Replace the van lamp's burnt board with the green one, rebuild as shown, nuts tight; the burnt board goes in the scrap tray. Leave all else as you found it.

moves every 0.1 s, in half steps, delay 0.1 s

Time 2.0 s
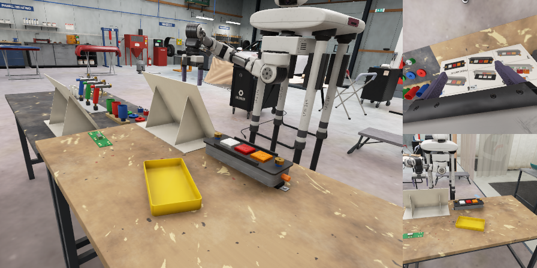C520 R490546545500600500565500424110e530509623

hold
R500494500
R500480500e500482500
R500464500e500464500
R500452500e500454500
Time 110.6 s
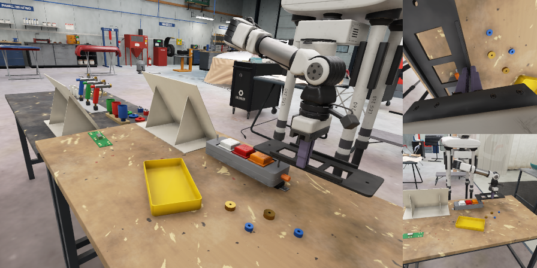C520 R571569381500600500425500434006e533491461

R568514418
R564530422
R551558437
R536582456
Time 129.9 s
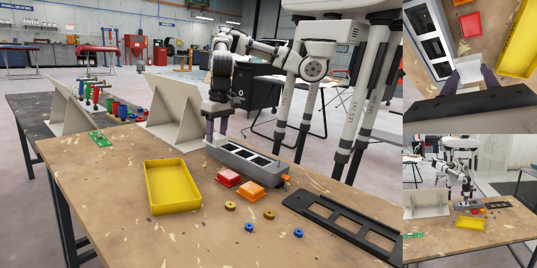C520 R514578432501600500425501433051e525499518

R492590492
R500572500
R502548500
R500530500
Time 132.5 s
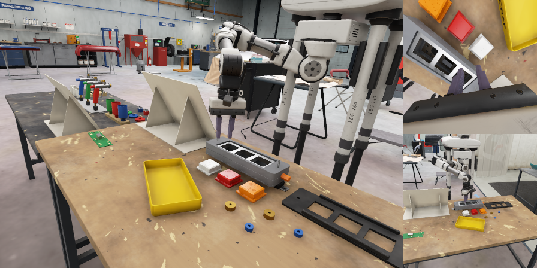C520 R525572438500600500400500507028e530488526

R541506526500596500500e507506528
R537514524500592500500
R533538520500566498500
R527562517500536498500
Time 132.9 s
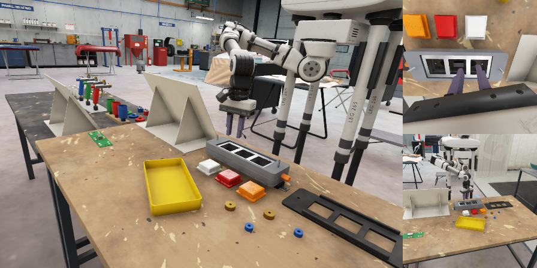C520 R533574444499600500426500568028e532489530

R517568509500514500500
R506558504
R502542500
R500528500500500500480
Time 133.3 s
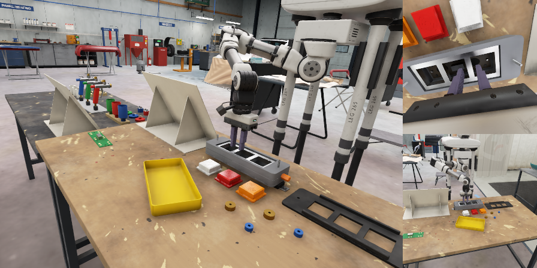C520 R536587445500600500434500575028e530495529

R498514500
hold
R500500500
hold
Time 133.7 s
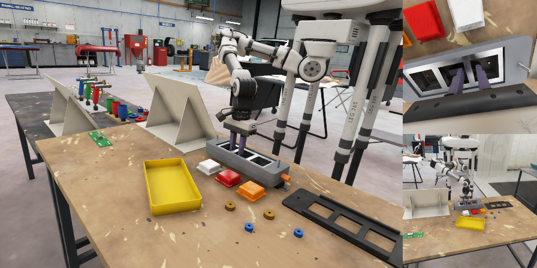C520 R536590445500600500434500575020e529496528

hold
hold
R500500500500500500495
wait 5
R500482500
R500464500
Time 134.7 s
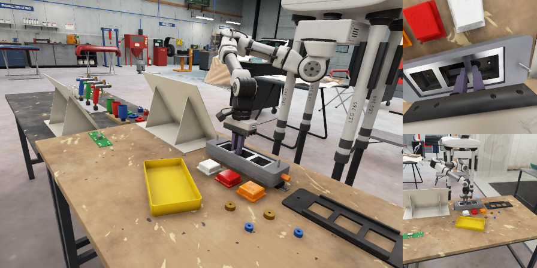C520 R536590445500600500434500575013e530495529

R502448500
R508442498
R529440488
R555444479e496502492
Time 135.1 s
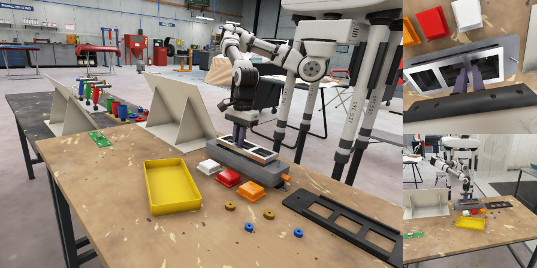C520 R537579445500600500434500575013e532488530

R578464470e484516471
R592486463
R600498461
R602500460
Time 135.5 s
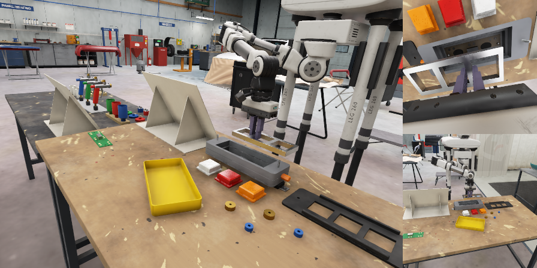C520 R555572438499600500434499575013e528489519

R600500461
R600502463
R598508463
R594520463
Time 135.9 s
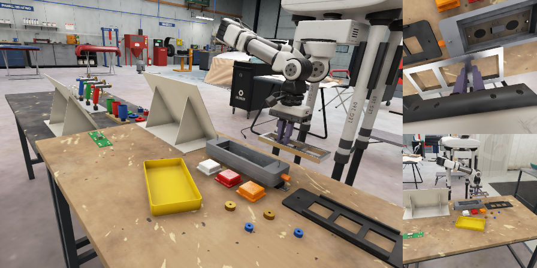C520 R576573430499600500434499575013e526488497

R580548468e498532390
R561574477
R533588486
R514588495
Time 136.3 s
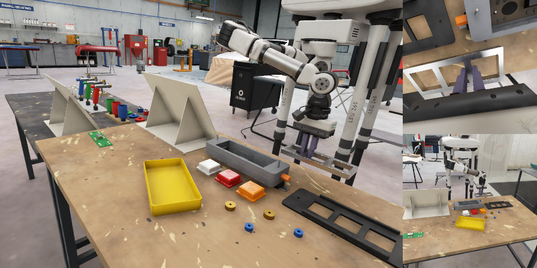C520 R591585424499600501434499575013e526496477

R504570500
R500550500
R498532500
R500522500
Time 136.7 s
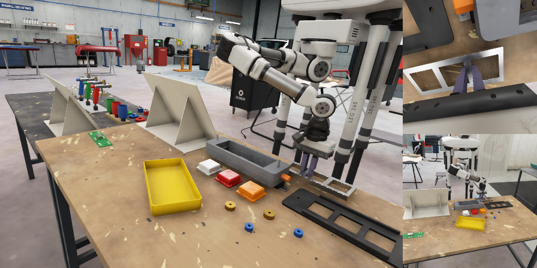C520 R592598424500600500434499575013e525504473

R500510500
hold
hold
R500500500
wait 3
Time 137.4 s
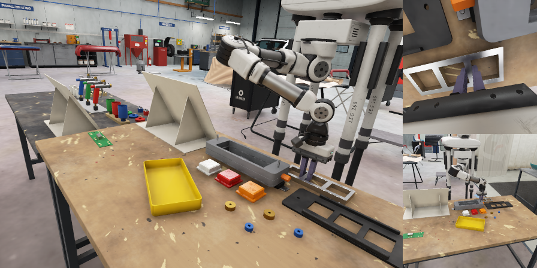C520 R592600424500600500434499575013e525505473

R500500500500500500515
hold
hold
hold
R500494500
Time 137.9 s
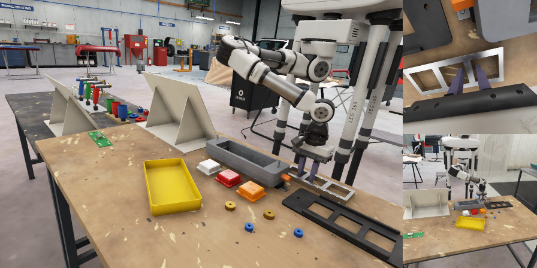C520 R592600424500600500434499575028e525505473

R500478500
R500456500
R498428502
R490412505
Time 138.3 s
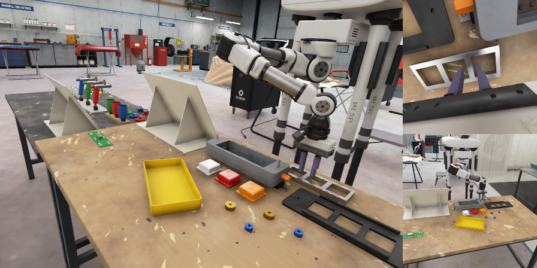C520 R592591424500600500434500575028e526499475

R474406507
R461418512500488500500
R451444515500458500500
R439468517502430500500
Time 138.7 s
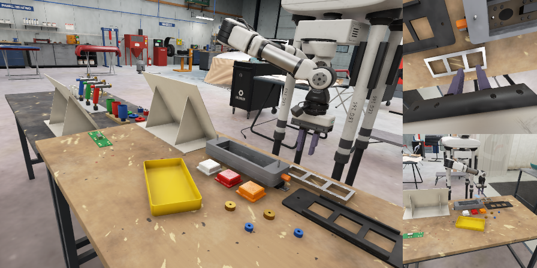C520 R585574426499600500425500566028e526489489

R425484522502414500500
R413494527500408500500
R403498529500408500500
R399500529500408500500
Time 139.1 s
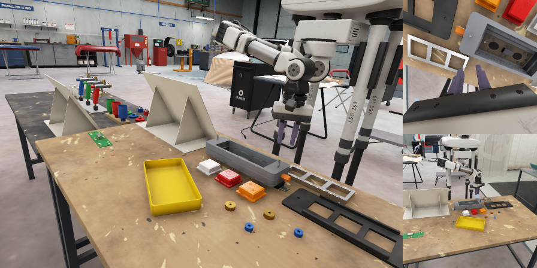C520 R567572431500600500400500507028e525491509

R400500531500406500500
R403504529500410502500
R417516524500418502500
R437538519502436502500
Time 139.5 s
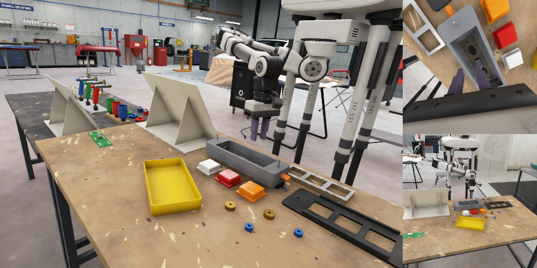C520 R547573437500600500416500446028e528496524

R463568512500466502500e495548512
R484584505500490500500
R496576500
R498556500
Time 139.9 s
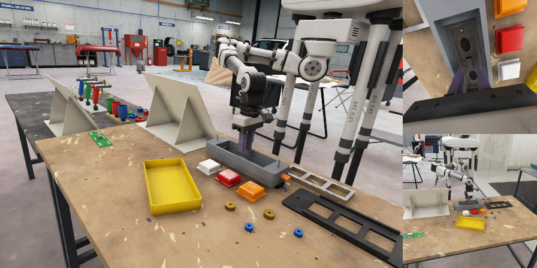C520 R542589439501600500425501433028e526506525

R500536500
R502522500500500502481
R500510500
R500504500500500500500
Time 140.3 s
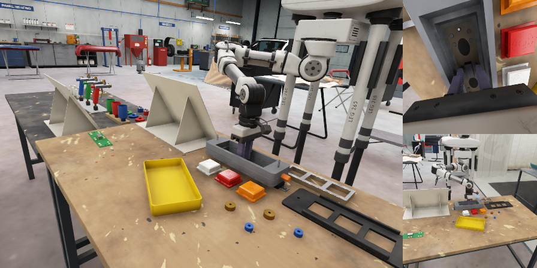C520 R542594439500600500425500433028e526509524

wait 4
R500500500500500500494
hold
hold
R500482500
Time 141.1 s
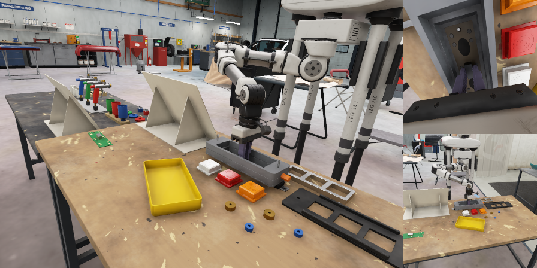C520 R542594439500600500425500434015e526509524

R500466500
R500454500
R500448500
R496442500
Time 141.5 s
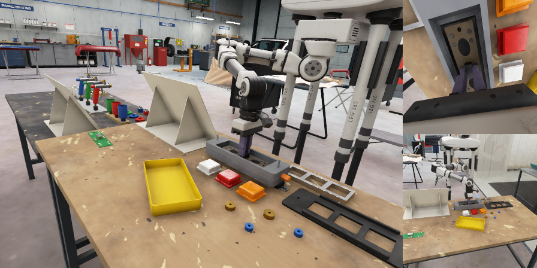C520 R542585439500600500425500434015e527504525

R488438501
R462440498
R434448496
R420460494
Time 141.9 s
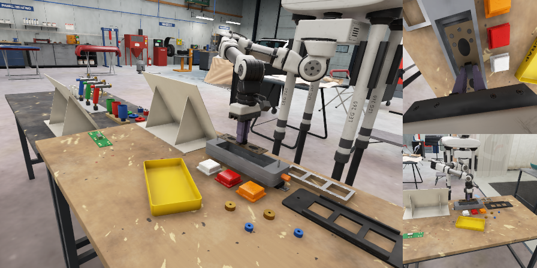C520 R534573438500600500425500434015e528498527

R422468494
R438478495
R458486496
R480494499
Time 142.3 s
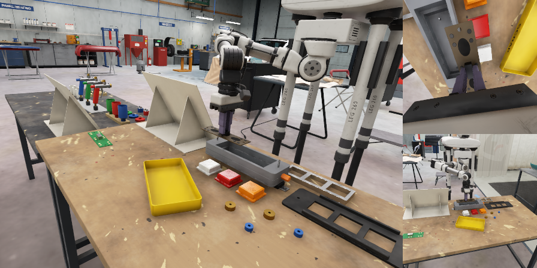C520 R521568437500600500425500434015e528496527

R494498500
hold
hold
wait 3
R485500487500504500500
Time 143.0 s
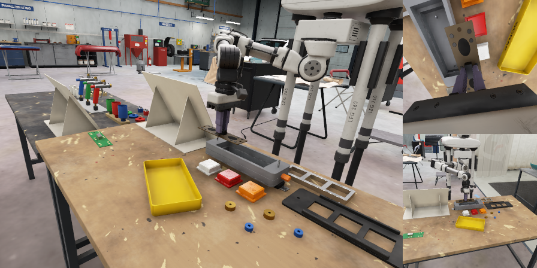C520 R520568438500600500425500434015e528496527

R470500472500510500500
R452500455500516500500
R439500443500520500500
R428500434500524500500
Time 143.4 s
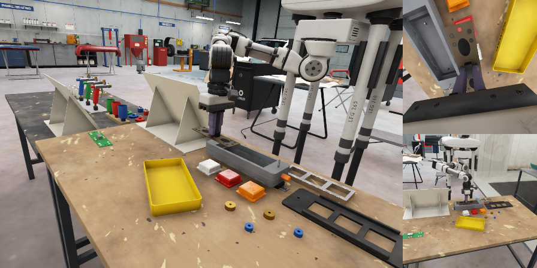C520 R511568429501600500419501442015e525498517

R424500430500528502500
R424504432500530502500
R428510434498530502500
R437526441498526502500
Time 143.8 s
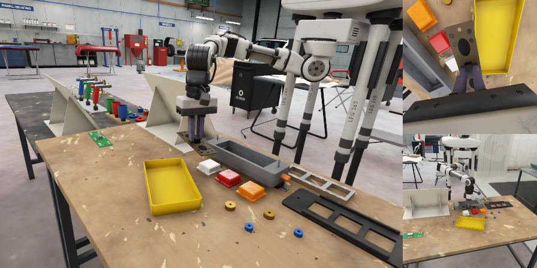C520 R495569415500600501408501460015e523501500

R445544449500520502500
R458562462500512500500
R471574474
R485564487
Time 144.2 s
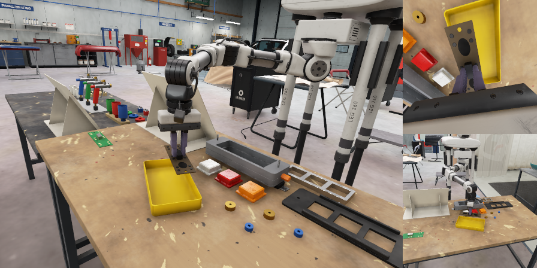C520 R486581406501600501405501469015e522509488

R496546494498500502500
R498522500
hold
hold
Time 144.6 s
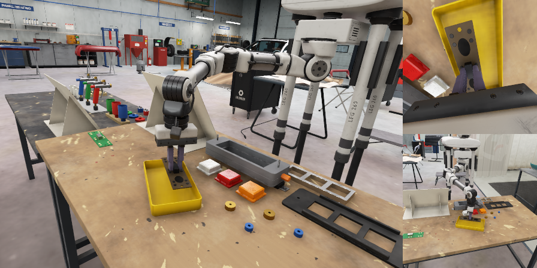C520 R485587405500600500405500469015e522512487

hold
R500520500
R500540500
R500550500
R500544500
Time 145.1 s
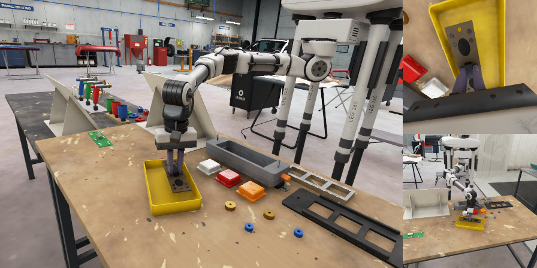C520 R485592406500600500405500469015e522516486

R502532500
R502522500
R500512500
hold
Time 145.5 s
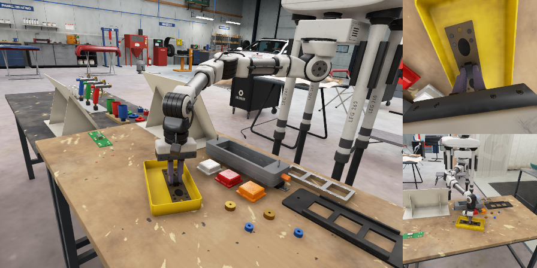C520 R485598406500600500405500469015e522518486

hold
R500502500
hold
hold
hold
R500500500
hold
hold
hold
R500500500500500500513
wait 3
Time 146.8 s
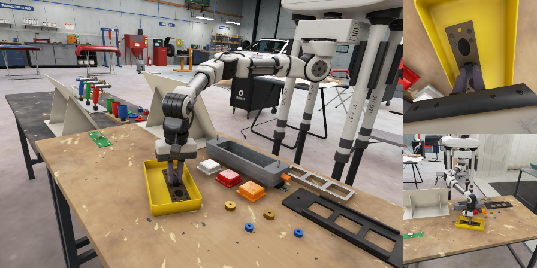C520 R485598406500600500405500469016e522518486

hold
hold
R500496500
R500482500
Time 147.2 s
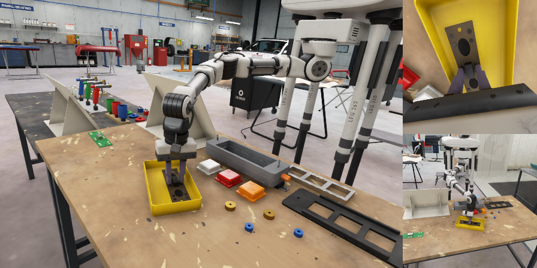C520 R485598406500600500405500469028e522518486

R498460500
R498430498
R495410490500494500503
R487410473500470500500
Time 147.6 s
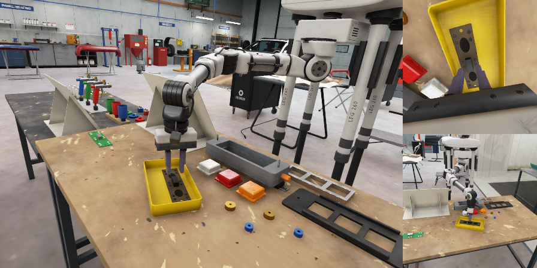C520 R485585405500600500405500468028e522511486

R480424457500450500500
R480446457502454500500
R486466469502468500500
R493484484500484500500
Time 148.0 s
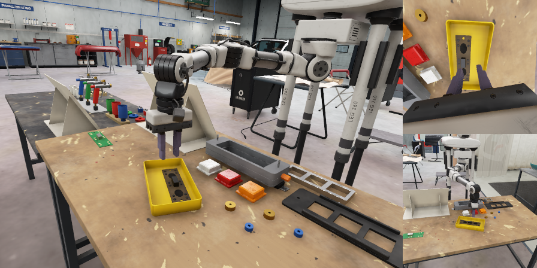C520 R481572397500600500419500441031e524507476

hold
R498500500
R498500500500500500500
hold
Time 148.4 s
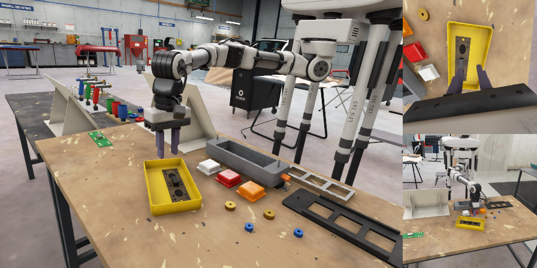C520 R480571396500600500421500439031e524507475

hold
hold
Re504476496
Re508458494
R502500500e509452487
